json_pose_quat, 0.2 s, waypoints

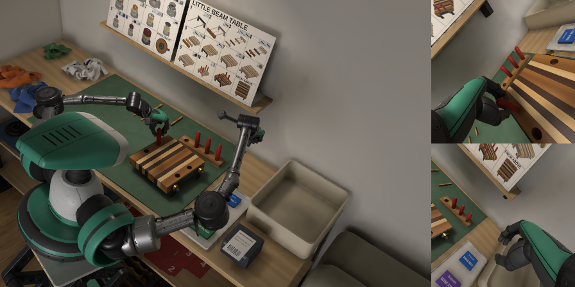R 658 -134 1139, 0 0 -100, 90 43 0, 26, tips 15 26 125, 24 68 126, 7 67 125, -10 40 66, -21 39 60. L 538 242 974, 5 1 -100, -98 19 -5, 13, tips 15 -31 124, 23 -60 125, 6 -59 126, -10 -43 55, -22 -42 50. Base. Camera -320 -886 2232, 55 50 -67, 76 -64 14
{"right": {"position": [0.658, -0.134, 1.139], "rotation": [0.001, -0.536, -0.844, 0.001], "gripper": 0.026, "thumb": [0.015, 0.026, 0.125], "index": [0.024, 0.068, 0.126], "middle": [0.007, 0.067, 0.125], "ring": [-0.010, 0.040, 0.066], "little": [-0.021, 0.039, 0.060]}, "left": {"position": [0.538, 0.242, 0.974], "rotation": [0.023, -0.638, 0.770, -0.013], "gripper": 0.013, "thumb": [0.015, -0.031, 0.124], "index": [0.023, -0.060, 0.125], "middle": [0.006, -0.059, 0.126], "ring": [-0.010, -0.043, 0.055], "little": [-0.022, -0.042, 0.050]}, "base": [0.000, 0.000, 0.000]}

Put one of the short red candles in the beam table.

{"right": {"middle": [0.007, 0.068, 0.125], "ring": [-0.010, 0.040, 0.065]}, "left": {"position": [0.538, 0.241, 0.969], "gripper": 0.000, "thumb": [0.016, -0.044, 0.120], "index": [0.022, -0.053, 0.123], "middle": [0.006, -0.053, 0.123], "ring": [-0.010, -0.043, 0.056], "little": [-0.021, -0.041, 0.051]}}
